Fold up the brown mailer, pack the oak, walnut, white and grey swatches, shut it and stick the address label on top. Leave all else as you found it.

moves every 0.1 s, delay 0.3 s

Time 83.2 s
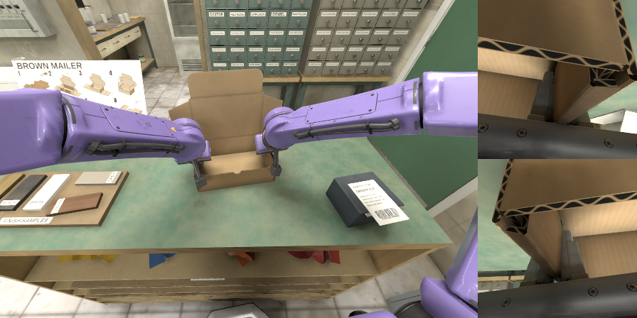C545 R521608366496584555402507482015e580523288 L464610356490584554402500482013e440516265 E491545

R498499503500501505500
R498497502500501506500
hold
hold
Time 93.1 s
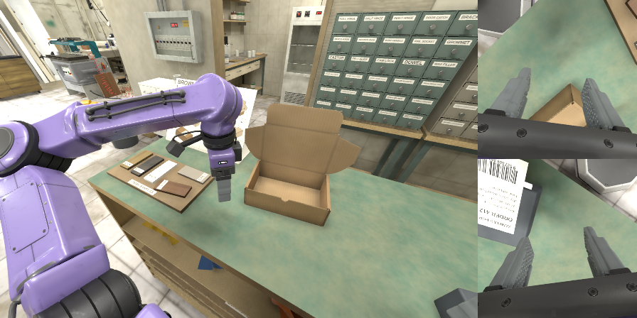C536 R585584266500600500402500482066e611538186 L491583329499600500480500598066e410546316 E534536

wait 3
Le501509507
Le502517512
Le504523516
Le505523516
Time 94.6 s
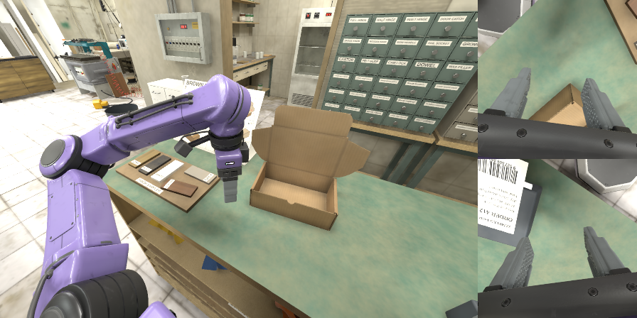C536 R586584265500600500401500483066e610538185 L492583330499600500482500598066e414560326 E535536

L434513541500519500500
L433513541500519500500
L438512539500518500500
L452510530500514501500
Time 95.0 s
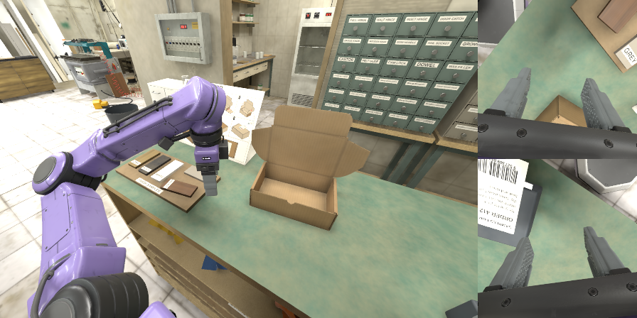C536 R586584265500600500401500483066e611538185 L476587340500600500498500600066e404569320 E535536

L466507521500510501500
L477505514500507501500
L481503512500505501500
L482503511500505501500
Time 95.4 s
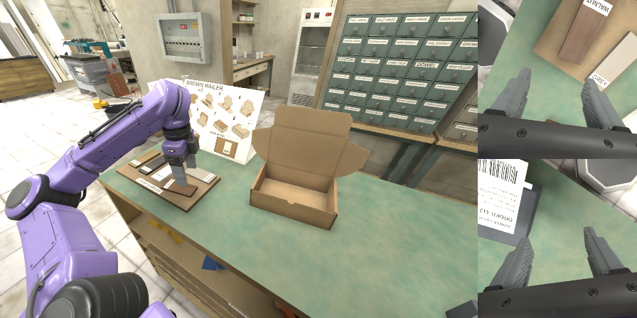C536 R586584265500600500401500483066e611538185 L458590351501600500515500599066e396576313 E535536

L482503511500505501500
L480504512500506500500
Re499500500 L468506520500509500500e492502488
L456508528500513500500e491504486
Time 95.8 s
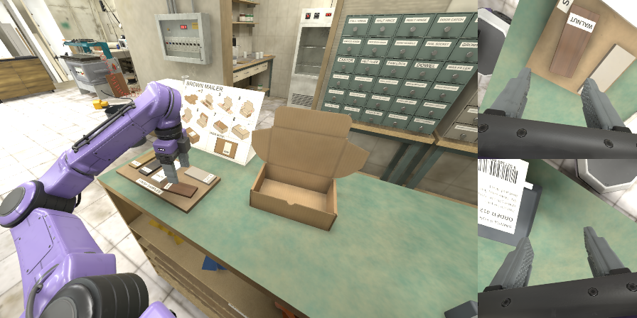C536 R586585265500600500401500483066e611539185 L452592354500600500521500598066e393578311 E535536

L459508525500511500500e493502487
L474505516501507500500
hold
hold
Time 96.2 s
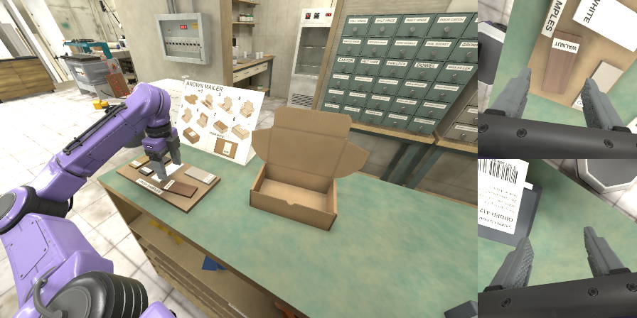C536 R586584265500600500401500483066e610538185 L440594362500600499532501595066e391578307 E535536

hold
hold
hold
L507512497
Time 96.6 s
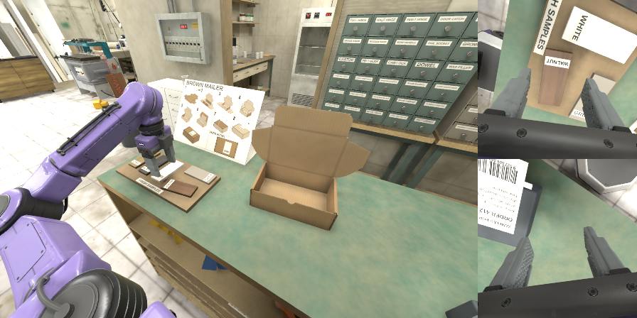C536 R586584265500600500401500483066e610538185 L438594363500600500534500594066e390578306 E535536

L515524494
L522535491
L524537491
L520534493
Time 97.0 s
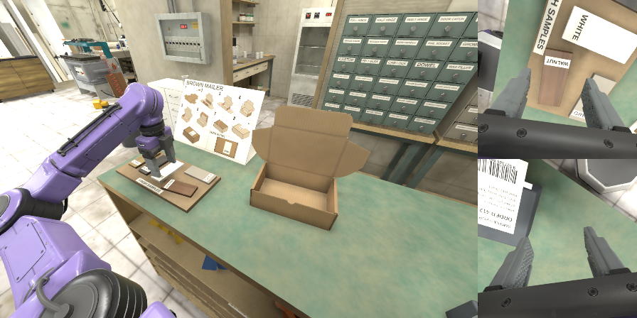C536 R586584265500600500401500483066e610538185 L440597363500600500534500594066e390579306 E535536

L514529494
L508524497
L504519498
L501512499
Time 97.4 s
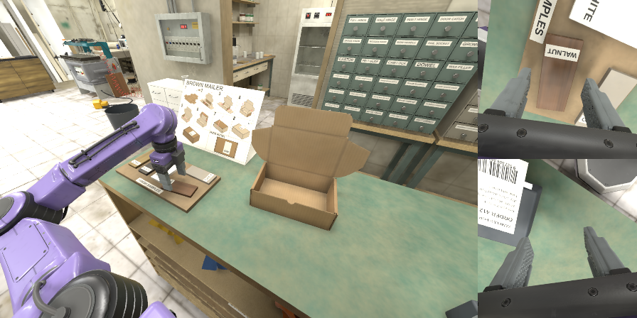C536 R586584265500600500401500483066e610538185 L447608360500600500534500594066e389580305 E535536

hold
hold
L500500500
L500500500500500500477
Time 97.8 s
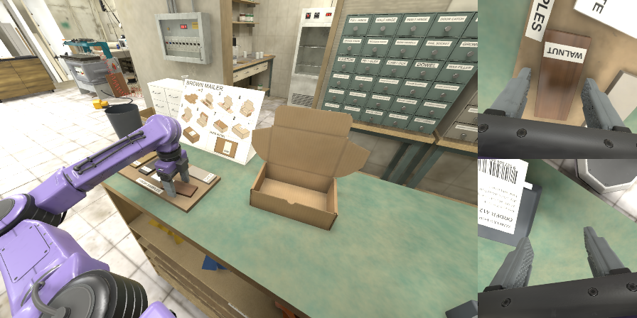C536 R586584265500600500401500483066e610538185 L447613360500600500534500594066e389581304 E535536

hold
hold
hold
L500498500
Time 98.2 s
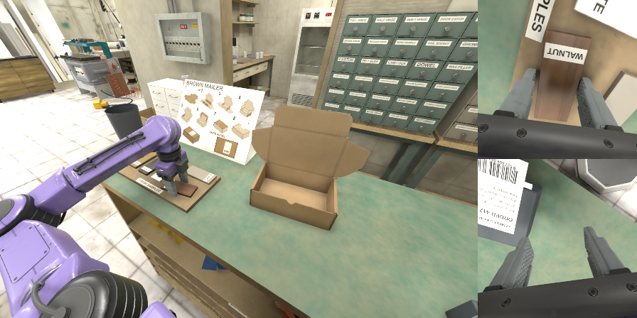C536 R586584265500600500401500483066e610538185 L447613360500600500534500594047e389581304 E535536

L500490500500500500495
L500479500
L500471500
L501469500
L500478500
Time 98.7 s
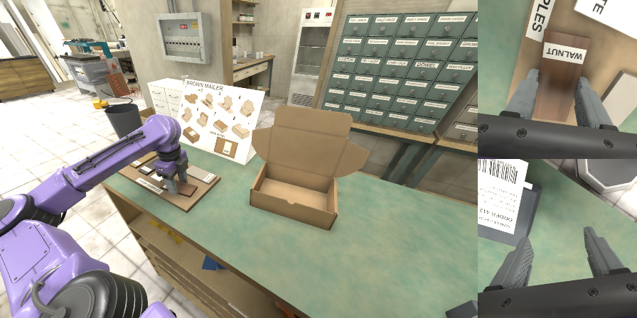C536 R586584265500600500401500483066e610538185 L447611360500600500534500594047e389581304 E535536

L500488500
L500496500
hold
hold
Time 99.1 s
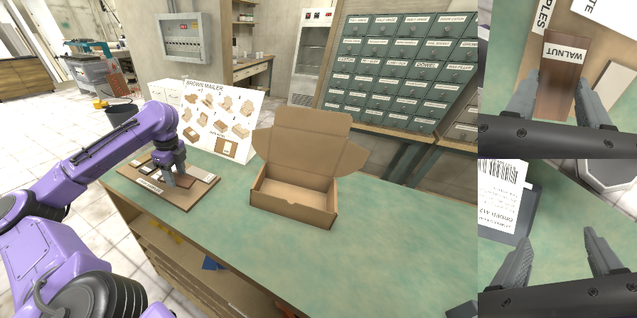C536 R586584265500600500401500483066e610538185 L447603360500600500534500594047e390579307 E535536

L513501514500504500500
L526502528500509500500
L537503540500513500500
L539505543500514500500
L533508536501512500500
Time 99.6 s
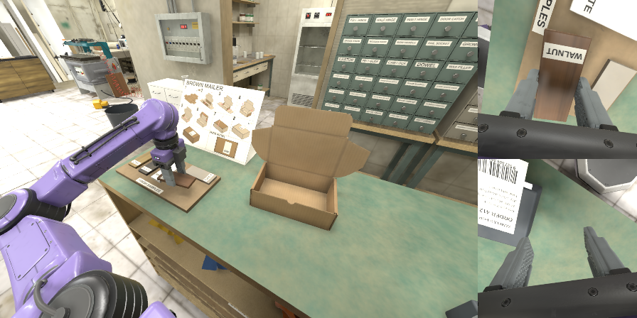C536 R586584265500600500401500483066e611538185 L449603362500600500536500593047e393578310 E535536

L523512526501509500500
L513517514
L506520506
L502516502
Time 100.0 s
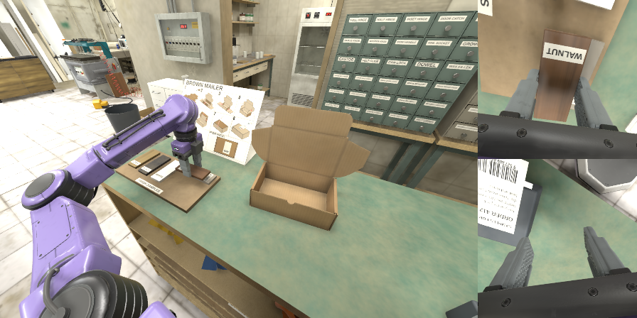C536 R586584265500600500401500483066e610538184 L460605374500600499549501587047e403576321 E535536

L500510500500501500515
L500503500
hold
hold
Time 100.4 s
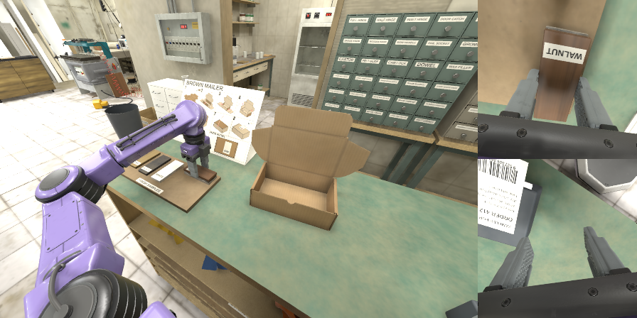C536 R586584265500600500401500483066e610538184 L463610377500600500552500586047e404576321 E535536

hold
L500505500
L500509500
L500509500
hold
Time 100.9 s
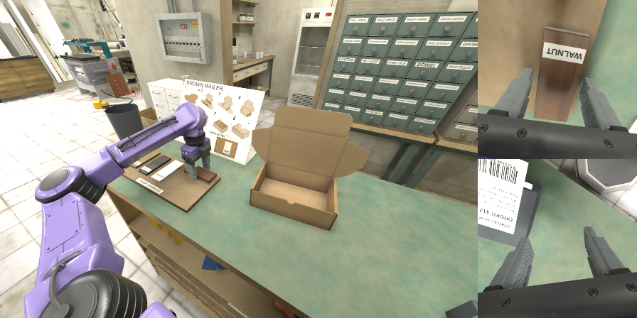C536 R586584265500600500401500483066e610538185 L463611377500600500552501585062e404576321 E535536

hold
hold
L500500499501500500481
hold
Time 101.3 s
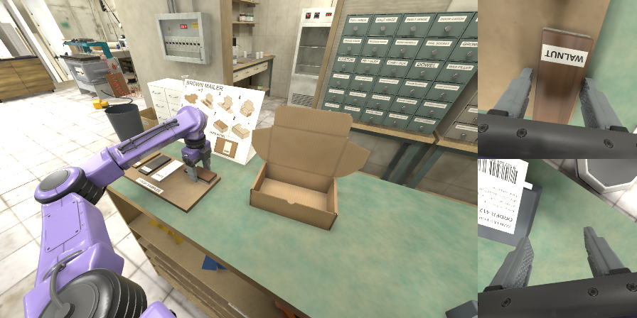C536 R586584265500600500401500483066e610538185 L463613377500600500552501585062e403577321 E535536

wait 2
L500498500
L500490500500500500494
L500479500
L500471500
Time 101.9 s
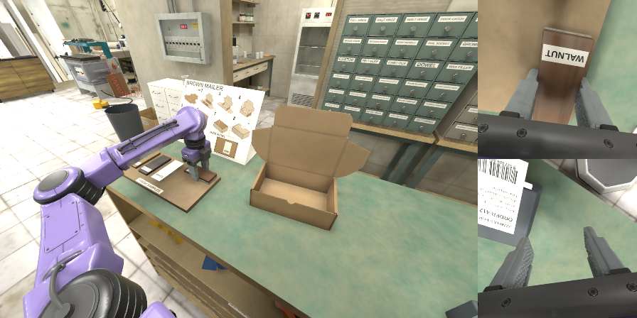C536 R586584265500600500401500483066e610538185 L463613377500600500552500585048e403577321 E535536

L500469500
L500477500e504499504
hold
hold
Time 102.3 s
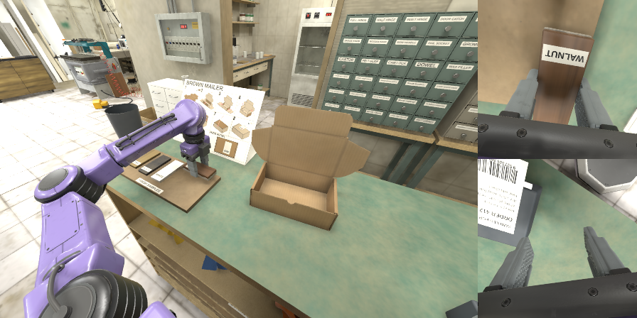C536 R586584265500600500401500483066e610538185 L463606377500600500552500585047e404575322 E535536

hold
hold
hold
hold
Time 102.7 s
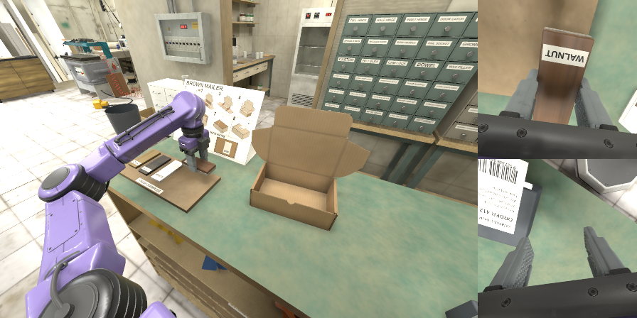C536 R586584265500600500401500483066e610538185 L463603377500600500552500585047e405576323 E535536

hold
L501500500
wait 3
L516485492500499500500
L533472484500498500500
L550465477500497500500
L558468475500496500500
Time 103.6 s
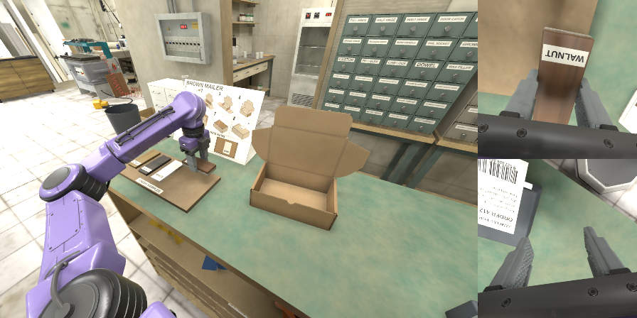C536 R586584265500600500401500483066e610538185 L464602376500600500552500585047e405575323 E535536

L562475475499496500500
L563480475500496500500
L564485474500496499500e541482516
L565488472500496499500e543483514
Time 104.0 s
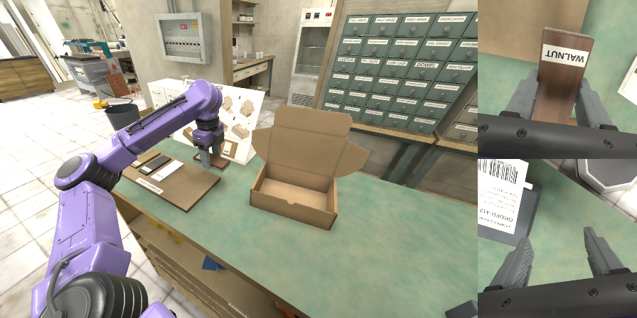C536 R586584265500600500401500483066e610538185 L481592369500600500549500587047e415569329 E535536

L566491470500496499500e546486513
L566493469500496499500e547485510
L565496468500496500500e549486508
L564498467500496499500e550487505
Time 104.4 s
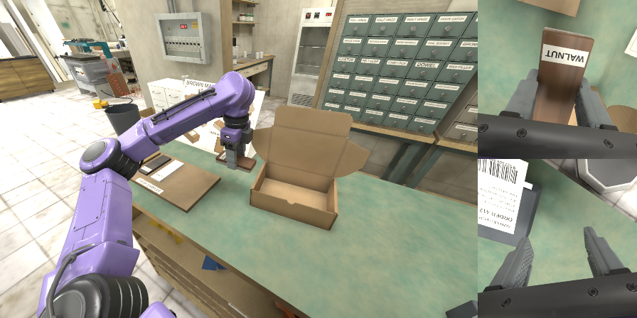C536 R586584265500600500401500483066e610538185 L502587360500600500544500590047e429563334 E535536

L564499467500496499500e551487502
L561500468500496499500e552491500
L544500477e538494499
L525500487
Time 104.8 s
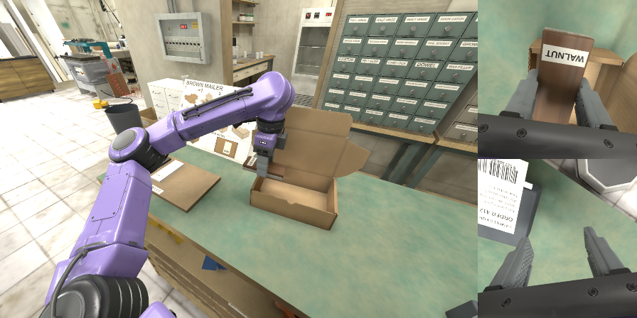C536 R586584265500600500401500483066e610538185 L523586350499600500540500592047e445558336 E535536

hold
hold
hold
hold
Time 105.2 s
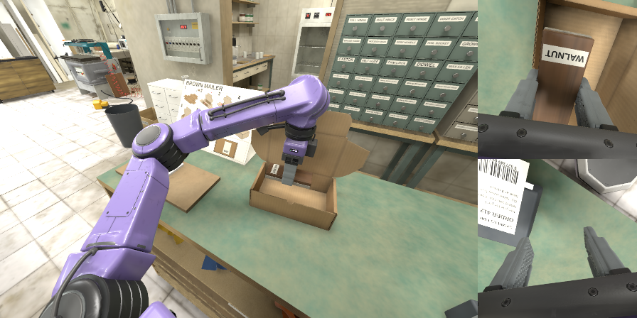C536 R586584265500600500401500483066e610538185 L534587344500600500538500592047e454557335 E535536

hold
L504509507
L507520513
L508532514
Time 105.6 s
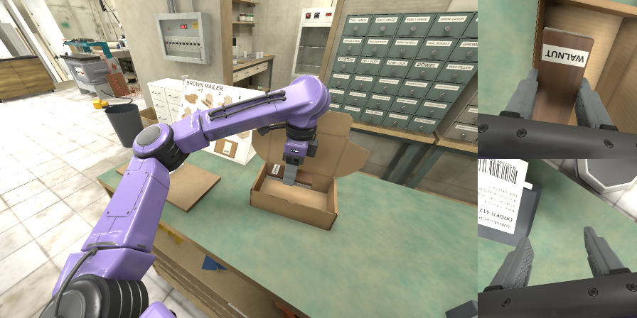C536 R586584265500600500401500483066e610538185 L534587344500600500538500592047e455557335 E535536

L507540511
L503544505e498528507
L501546501e497531507
L499545500
